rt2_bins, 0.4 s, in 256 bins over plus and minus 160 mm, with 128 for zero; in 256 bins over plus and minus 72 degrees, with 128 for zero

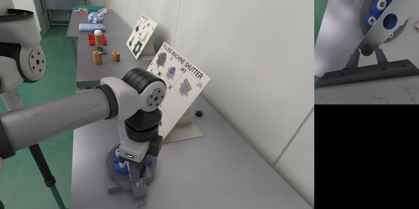R 520 -223 119, 0 0 -100, 55 83 0, 44. Base. Camera 462 -500 503, 25 79 -56, 97 -24 8

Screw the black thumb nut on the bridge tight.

0 128 128 128 128 128 200 153 128 128 128
